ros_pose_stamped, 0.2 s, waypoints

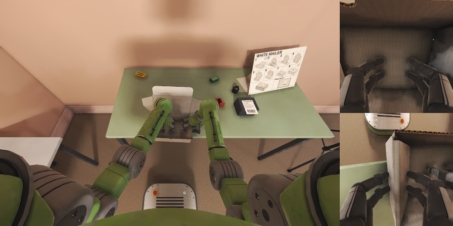R 482 -124 41, 2 27 -96, 5 96 27, 36, tips 19 -22 146, 18 30 146, -18 30 146, -18 -22 145. L 497 32 17, 1 0 -100, 5 100 0, 53, tips 19 34 147, 18 -34 146, -18 -34 147, -18 34 146. Base. Head 0 57. Camera 99 -1 817, 54 0 -84, 0 -100 0
right_pose: {position: {x: 0.4825, y: -0.1244, z: 0.0409}, orientation: {x: 0.027, y: 0.990, z: 0.138, w: 0.007}}
right_gripper: {position: 0.0363}
right_thumb: {thumb_x: 0.0185, thumb_y: -0.0224, thumb_z: 0.1456}
right_index: {index_x: 0.0184, index_y: 0.0300, index_z: 0.1458}
right_middle: {middle_x: -0.0184, middle_y: 0.0301, middle_z: 0.1460}
right_ring: {ring_x: -0.0184, ring_y: -0.0216, ring_z: 0.1453}
left_pose: {position: {x: 0.4966, y: 0.0318, z: 0.0175}, orientation: {x: 0.027, y: 1.000, z: -0.002, w: 0.005}}
left_gripper: {position: 0.0525}
left_thumb: {thumb_x: 0.0186, thumb_y: 0.0343, thumb_z: 0.1466}
left_index: {index_x: 0.0184, index_y: -0.0343, index_z: 0.1463}
left_middle: {middle_x: -0.0184, middle_y: -0.0345, middle_z: 0.1465}
left_ring: {ring_x: -0.0184, ring_y: 0.0338, ring_z: 0.1464}
base: {forward: 0.0000, left: 0.0000, turn_left: 0.000}
head: {pan: 0.000, tilt: 0.999}

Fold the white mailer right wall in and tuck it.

right_pose: {position: {x: 0.4828, y: -0.1254, z: 0.0343}, orientation: {x: 0.028, y: 0.993, z: 0.112, w: 0.003}}
right_gripper: {position: 0.0259}
right_thumb: {thumb_x: 0.0185, thumb_y: -0.0182, thumb_z: 0.1448}
right_index: {index_x: 0.0184, index_y: 0.0242, index_z: 0.1451}
right_middle: {middle_x: -0.0184, middle_y: 0.0249, middle_z: 0.1455}
right_ring: {ring_x: -0.0184, ring_y: -0.0150, ring_z: 0.1446}
left_pose: {position: {x: 0.4938, y: 0.0340, z: 0.0066}, orientation: {x: 0.026, y: 1.000, z: 0.001, w: 0.001}}
left_gripper: {position: 0.0593}
left_thumb: {thumb_x: 0.0186, thumb_y: 0.0345, thumb_z: 0.1466}
left_index: {index_x: 0.0184, index_y: -0.0411, index_z: 0.1476}
left_middle: {middle_x: -0.0184, middle_y: -0.0349, middle_z: 0.1474}
left_ring: {ring_x: -0.0184, ring_y: 0.0407, ring_z: 0.1474}
base: {forward: 0.0000, left: -0.0001, turn_left: 0.000}
